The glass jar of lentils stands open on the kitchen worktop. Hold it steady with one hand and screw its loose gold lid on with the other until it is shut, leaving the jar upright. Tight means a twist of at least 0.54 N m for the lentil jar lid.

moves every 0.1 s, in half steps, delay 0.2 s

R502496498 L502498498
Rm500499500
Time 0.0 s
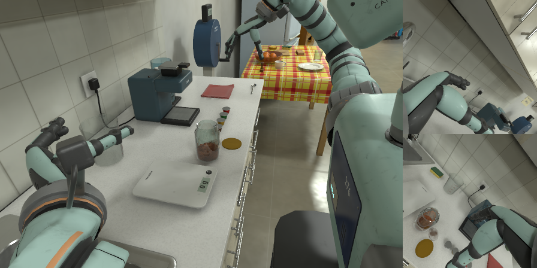C532 R534548434500600500404500528081t513490603i518589604m503590605e611551442 L467539314523499597597499477081t513510603i518411604m503411605e493595219

Ri498500500m500484499
Ri496500500m500463488
Ri496500500m501453468
Ri497500500m502464463
Rm501484473
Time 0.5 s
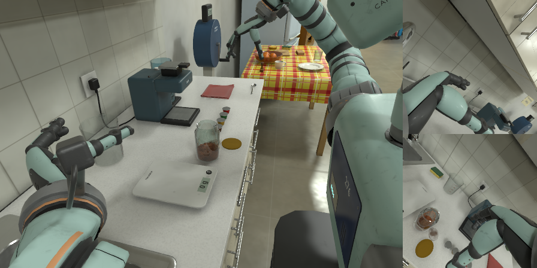C532 R534548434500600500404500528073t513490603i515589604m503562599e611551442 L467539314523499597597498477081t513510603i518411604m503411605e493595219

Rm501496488
Rm500499494
Rm500500496
Rm500500497 Lt500501500i500498500
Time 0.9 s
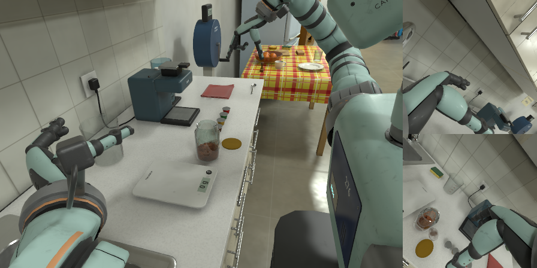C532 R534548434500600500404500528061t513490603i513589604m505537566e611551442 L467539314523499597597498477081t513510603i518411604m503411605e493595219

Lt500507497i500492496m500495498
Lt500513493i500486493m500489494
Lt499517489i500482487m500483488
Lt499514489i500485489m500487490
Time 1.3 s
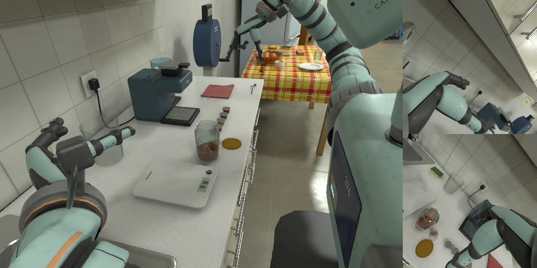C532 R534548434500600500404500528061t513489603i513589604m505537563e611551442 L467539314523499597597499477081t513517601i518406602m503406603e493595219

Lt499509492i500491492m500491493
Li500495495m500494495
Lm500496497
R502498498 Lt501501499i500499499
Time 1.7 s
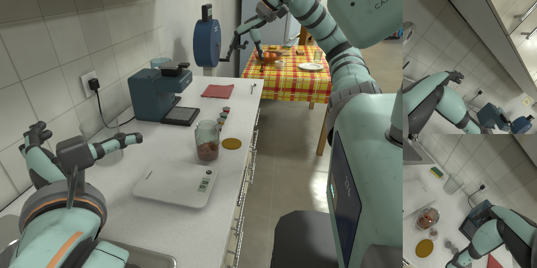C532 R534548434500600500404500528061t513489603i513589604m505537563e611551442 L467539314523499597597499477081t512530590i518391591m503393593e493595219

R502508498502500508500 L508504510
R502522500506498522500 L518516530496498500500
R500548502508496538500 L528532552492494502500
R496580506510494548500 L536548572492492502500e484528556
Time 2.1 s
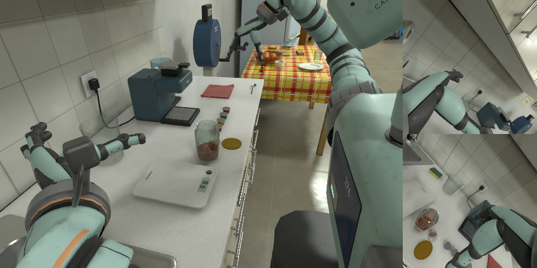C532 R533550434496600501404495528061t513489603i513589604m505537563e612553442 L468540316523500597597498477081t512531589i518390590m503390591e493596220

R492598506510494542500 L540554582490492502500e484538574
R488606502506494528500 L542556582490492502500
R482608500502494508500e492626450 L540558578490492502500
R480608500498496488500e490580464 L540560574490494502500
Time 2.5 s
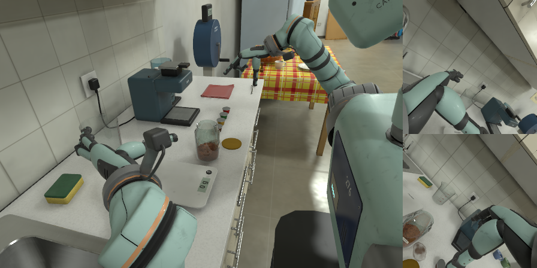C532 R531568436466594508409465522061t513489603i513589604m505537563e617583438 L476551332517507598598498483081t512531589i518390590m503389591e490601231

R480608500496498470500e496526488 L538562574490494502500
R480606502492498456500e494486514 L538562574490492500500
R484588504492498456500 L540564574490492500500
R490560504494500466500 L540566574490494502500
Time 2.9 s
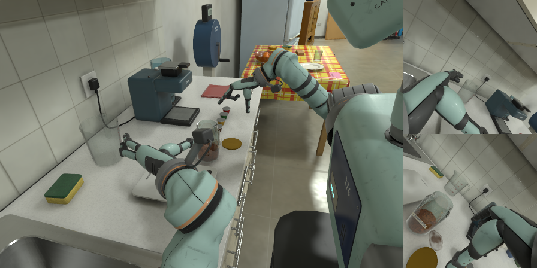C532 R526597436482598504404482520061t513489603i513589604m505537563e615601432 L485567351511515598599499489081t512531589i518390590m503389591e493613254

R502488496500500504500 L498500496500500500500
R506462494504500518500
R504482494
L500498498
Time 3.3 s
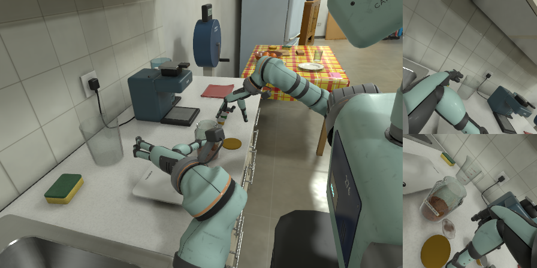C532 R526600437489599502403489520061t513489603i513589604m505537563e615597434 L487569354510516598599499490081t512531589i518390590m503389591e494614256

hold
hold
L500498500498500502500
L502500502494502506500
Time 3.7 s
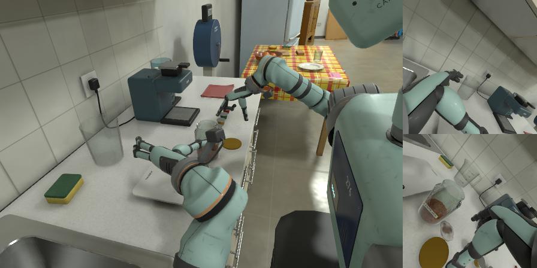C532 R525600436488599503403488520061t513489603i513589604m505537563e615598433 L487569354510516598600499490081t512531589i518390590m503389591e494614256

L506502504490504514500e496496502
L510504504486504522500e498498504
L514506508480506530500e496494506
L516510512474510538500e492490508
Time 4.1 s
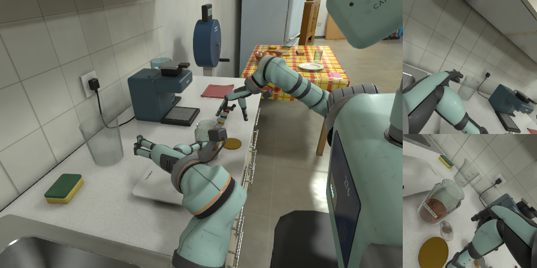C532 R525600436488599503403488520061t513489603i513589604m505537563e615598433 L487571355510524597599508488081t512531589i518390590m503389591e493613257

L516514514470512544500e490490510
L514518516466512550500e488488512
L516520516460514558500e488484512
L516522516456516566500e488482514
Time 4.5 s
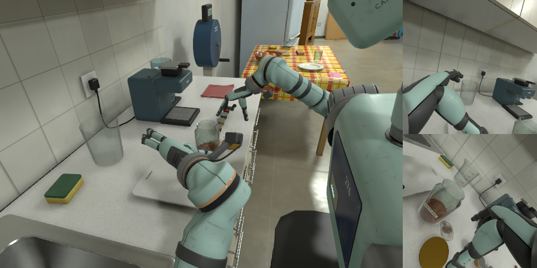C532 R526600436488599503403488520061t513489603i513589604m505537563e615598433 L490574358507544590592532478081t512531589i518390590m503389591e492612259

L516524516452518572500e486482516
L514526514448522578500e486480516
L510526512446524584500e484478516
L506524512444524590500e484476518
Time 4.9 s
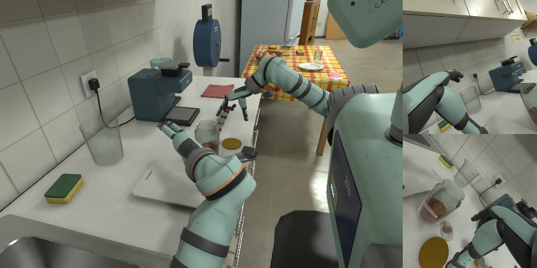C532 R525600436488599503403488520061t513489603i513589604m505537563e615598433 L492581361486570570562561451081t512531589i518390590m503389591e489608262

L504522510440526594500e486474520
R502496498 L502518510438528598500e486472520
L500516510436528602500e486472522
L498510510436530606500e486472522
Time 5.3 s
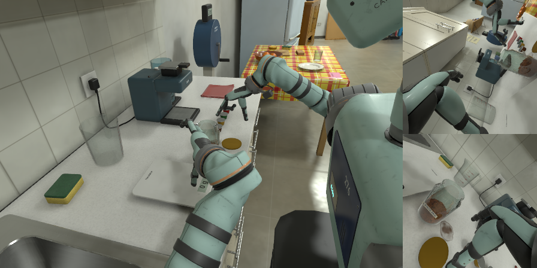C532 R525600436488599503403488520061t513489603i513589604m505537563e615598433 L492587364445571545505556417081t512531589i518390590m503389591e486603266

L496506510434530606500e486470520
L498502512434530608500e488468522
L500496514432532608500e488468522
L504494516432532608500e490468522
